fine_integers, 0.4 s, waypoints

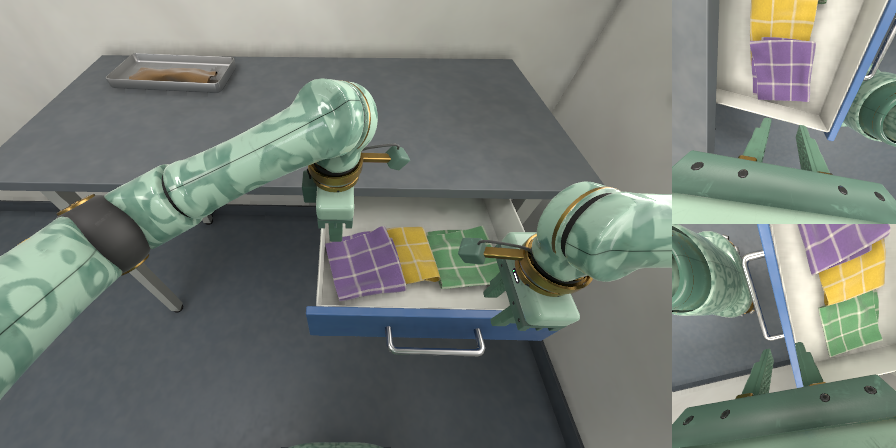R 339 -240 894, 7 0 -100, 100 -2 7, 32. L 468 -1 928, 9 -1 -100, -100 1 -9, 36. Base. Head 0 52. Camera 158 -1 1325, 62 0 -79, 0 -100 0
33931,-24048,89361,22080,21644,792,3216,46847,-101,92773,-21659,21872,-1059,3593,0,0,0,-16,9078

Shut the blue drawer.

31126,-18897,86075,22087,21647,784,3516,47740,7613,94582,-21686,21891,-960,4493,-6,-12,-1,-5,9076
